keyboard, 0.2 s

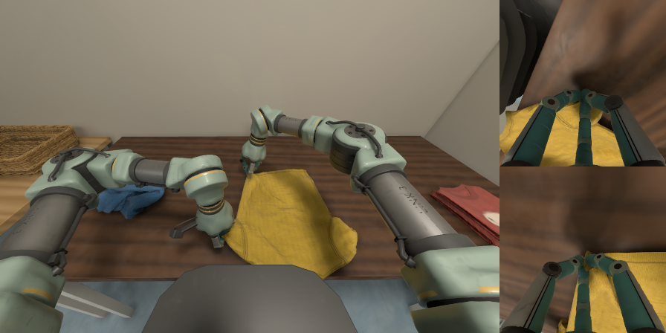R -6 465 520, -21 98 5, 86 21 -47, 3, tips 0 -6 148, 9 8 147, -8 6 147. L -85 462 233, 1 100 0, -90 1 44, 0, tips 0 5 147, 5 -7 147, -7 1 142. Base. Head 0 40. Camera 1299, 0 65 76, 100 0 0

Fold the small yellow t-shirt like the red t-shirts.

R> d1 r1 j1 z44 L> d9 r14 w1 e1 l1 z43
